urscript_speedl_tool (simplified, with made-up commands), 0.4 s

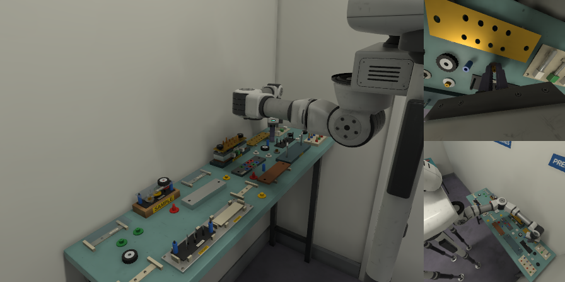R 259 528 1267, 0 100 0, 16 0 99, 9. Base. Camera 1347, -2 39 92, 100 5 0

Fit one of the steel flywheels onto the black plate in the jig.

speedl(in_tool([0.017, -0.057, -0.123, 0.00, 0.00, -0.07]), a=5)
rq_move(255)
set_base([0.000, 0.000, 0.000])
